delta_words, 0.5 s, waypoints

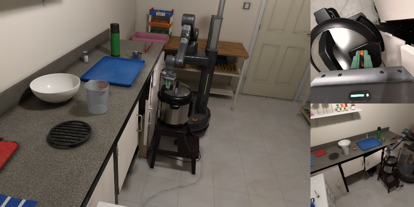R 154 825 1712, 0 100 0, -90 0 43, 9. Base. Camera 1640, 3 50 86, 100 -6 0

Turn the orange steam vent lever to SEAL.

R left 11 away 13 cw 42 close 2 B500500500
